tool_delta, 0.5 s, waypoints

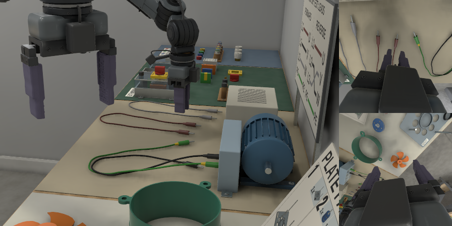R -132 210 609, 0 100 0, -81 0 -58, 94. L 41 430 1208, 1 100 -1, -37 0 -93, 23. Base. Camera 513, 0 35 94, 100 -1 0

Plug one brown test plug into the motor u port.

R500500500 L502500570501501498500
